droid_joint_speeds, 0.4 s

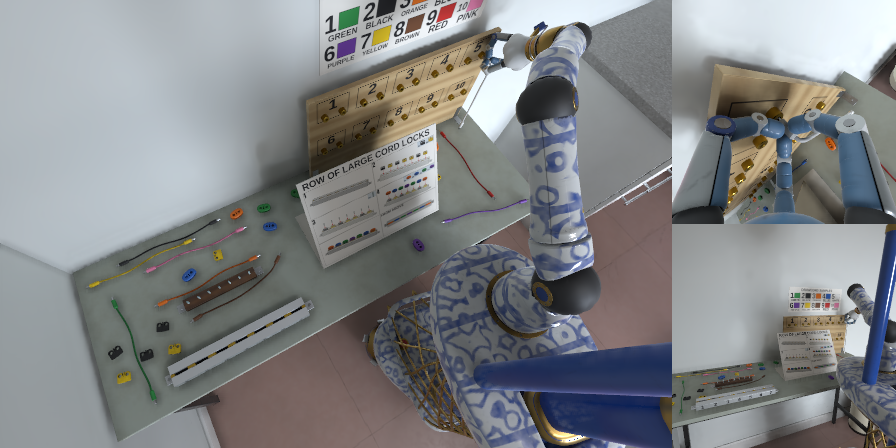R joints -3 55 -56 75 93 65 98, 722 -205 287, 66 20 -72, -72 -8 -69, 8, tips 0 -8 129, 12 6 133, -12 7 133. Torso joints 586. Base. Camera 32 497 1016, 38 -16 -91, -29 -96 4

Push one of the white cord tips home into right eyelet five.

[0.08, -0.12, 0.29, 0.49, 0.75, -0.07, -0.88, 0.85, 0.000, -0.023, 0.005, 0.011, 0.007, 0.000, -0.011, 0.006, 0.000, -0.001, 0.000, 0.000, 0.000]
